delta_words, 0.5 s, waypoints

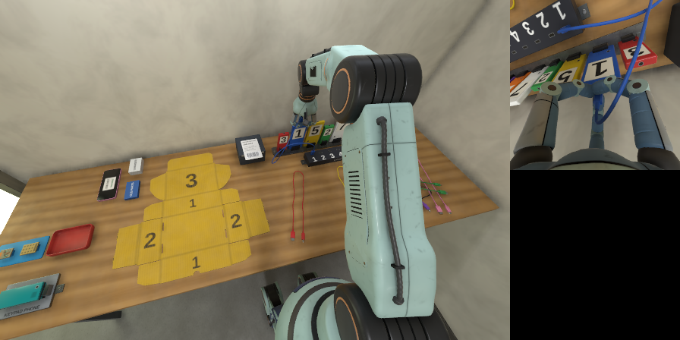R 201 567 646, 9 98 15, -81 -1 59, 2, tips 0 -6 131, 9 -2 131, -6 10 131. Base. Camera 1509, 0 82 58, 100 0 0

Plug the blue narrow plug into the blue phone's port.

R left 2 down 8 near 1 tipaway 0 open 7t500515488i477494481m517484482 B500500500
